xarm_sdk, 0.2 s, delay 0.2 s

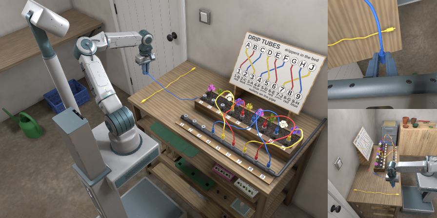R 446 273 202, -11 7 -99, -98 14 12, 12. Base. Camera -359 -851 1149, 46 57 -68, 72 -69 -9
arm.set_servo_cartesian([446.5, 272.5, 201.9, 173.2, 3.0, -98.5])
arm.set_gripper_position(95)
base.move(0.0, 0.0, 0.0)

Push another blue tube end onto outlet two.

arm.set_servo_cartesian([425.9, 163.1, 197.7, 172.1, -13.7, -94.0])
arm.set_gripper_position(0)
